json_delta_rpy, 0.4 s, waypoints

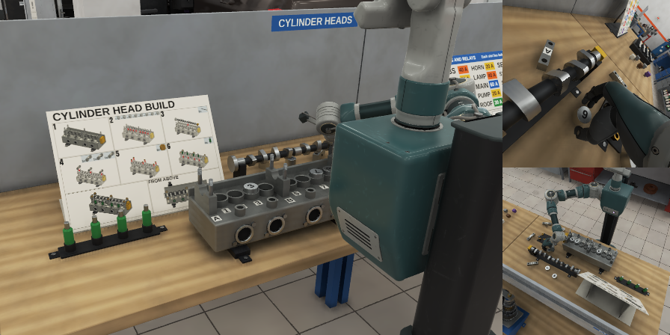R 577 -302 26, 1 0 -100, 27 -96 0, 46, tips 15 16 124, 24 77 126, 6 77 125, -10 41 66, -21 39 60. Base. Camera -462 587 640, 79 -44 -42, -48 -88 3

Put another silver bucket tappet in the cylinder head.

{"arm": {"position": {"x": 0.0, "y": 0.2, "z": 0.0}, "grip": 0.23, "thumb": {"thumb_x": 0.1, "thumb_y": 12.8, "thumb_z": 0.0}, "index": {"index_x": 0.0, "index_y": -13.1, "index_z": -0.1}, "middle": {"middle_x": 0.0, "middle_y": -11.0, "middle_z": 0.0}, "ring": {"ring_x": 0.0, "ring_y": -0.2, "ring_z": -0.3}, "little": {"little_x": 0.2, "little_y": 0.0, "little_z": 0.1}}}
